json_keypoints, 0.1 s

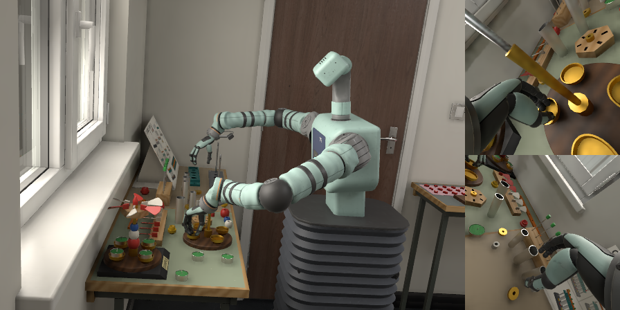R 499 -385 163, 0 0 -100, 91 42 0, 51, tips 13 8 105, 20 71 106, 6 71 105. L 515 92 37, 1 0 -100, -88 48 -1, 10, tips 12 -27 104, 19 -50 105, 5 -49 104. Base. Camera 532 1634 689, -8 -97 -23, -99 6 9
{"right": {"points": [499.0, -384.1, 283.4, 466.6, -399.8, 163.5, 531.0, -369.6, 163.3], "thumb": [12.6, 7.6, 104.8], "index": [20.1, 71.2, 105.6], "middle": [5.7, 71.4, 105.4]}, "left": {"points": [514.2, 91.9, 157.2, 502.0, 99.0, 37.1, 527.9, 84.7, 37.3], "thumb": [12.4, -27.2, 104.4], "index": [19.5, -49.8, 104.8], "middle": [5.3, -49.0, 103.9]}, "base": [0.0, 0.0, 0.000]}

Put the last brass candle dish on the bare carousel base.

{"right": {"points": [501.1, -383.8, 282.6, 468.4, -399.8, 162.8, 532.9, -369.4, 162.4], "thumb": [12.8, 7.8, 104.8], "index": [20.2, 71.2, 105.8], "middle": [5.7, 71.2, 105.4]}, "left": {"points": [515.9, 91.9, 143.2, 500.1, 100.7, 23.3, 530.8, 83.8, 23.1], "thumb": [12.8, -27.0, 104.7], "index": [20.6, -54.0, 105.4], "middle": [5.2, -54.8, 106.2]}, "base": [0.0, -0.1, 0.000]}
